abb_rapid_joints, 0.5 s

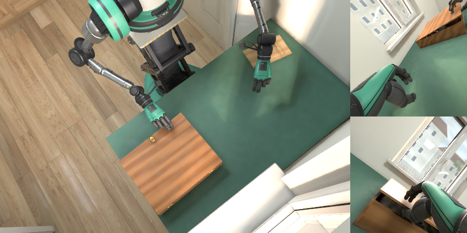R joints -29 35 -4 124 -40 -21 69, 432 -256 908, 65 2 -76, 76 4 65, 22, tips 15 28 125, 24 65 126, 6 65 126, -10 40 66, -21 39 59. L joints 28 52 -37 97 76 -39 -27, 526 196 904, 19 -17 -97, -69 68 -25, 30, tips 15 -24 125, 24 -69 125, 6 -69 125, -10 -40 66, -21 -39 60. Torso joints 336. Base. Camera 882 -348 2203, -34 11 -93, 58 81 -12
T_ROB_R: MoveAbsJ [-29.5,35.1,-4.2,124.1,-39.8,-21.0,68.9], vmax, fine, tool0;
T_ROB_R: g_MoveTo 22.1;
T_ROB_R: Set_thumb [15.0,27.9,124.5];
T_ROB_R: Set_index [23.8,64.8,125.7];
T_ROB_R: Set_middle [6.3,65.3,125.6];
T_ROB_R: Set_ring [-9.8,40.0,65.8];
T_ROB_R: Set_little [-21.5,39.1,59.5];
T_ROB_L: MoveAbsJ [27.5,52.0,-37.4,96.6,75.7,-39.3,-26.8], vmax, fine, tool0;
T_ROB_L: g_MoveTo 30.2;
T_ROB_L: Set_thumb [15.0,-23.9,124.7];
T_ROB_L: Set_index [23.6,-69.1,125.3];
T_ROB_L: Set_middle [6.3,-69.2,125.2];
T_ROB_L: Set_ring [-9.8,-40.1,65.8];
T_ROB_L: Set_little [-21.5,-38.9,59.7];
Set_torso [336.5];
Set_base [0.0,0.0,0.0];

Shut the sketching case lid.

T_ROB_R: MoveAbsJ [-29.9,34.6,-4.1,124.1,-40.3,-20.7,68.8], vmax, fine, tool0;
T_ROB_R: g_MoveTo 20.8;
T_ROB_R: Set_thumb [15.2,29.6,123.6];
T_ROB_R: Set_middle [6.3,65.4,125.6];
T_ROB_R: Set_ring [-9.9,40.1,65.9];
T_ROB_R: Set_little [-21.1,39.1,59.3];
T_ROB_L: g_MoveTo 30.1;
T_ROB_L: Set_thumb [15.1,-23.8,124.7];
T_ROB_L: Set_middle [6.3,-69.3,125.2];
T_ROB_L: Set_ring [-9.8,-40.0,65.6];
T_ROB_L: Set_little [-20.9,-39.0,59.1];
Set_base [0.2,0.0,0.0];
